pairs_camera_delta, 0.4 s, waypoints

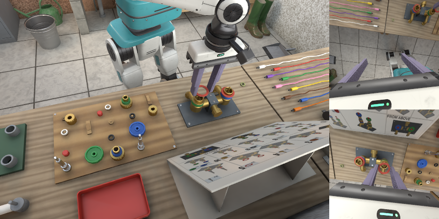R 115 -63 593, -6 56 83, -95 23 -22, 45. L 306 -468 638, -6 56 83, -82 45 -36, 128. Base. Camera 1429, 6 -56 -83

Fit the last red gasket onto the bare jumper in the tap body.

R: position x=-1 y=+7 z=+10 rotation rx=+0.0 ry=+0.5 rz=+0.1 grip=-10 | L: position x=+0 y=+0 z=+0 | base forward=+0 left=+0 turn_left=+0.0
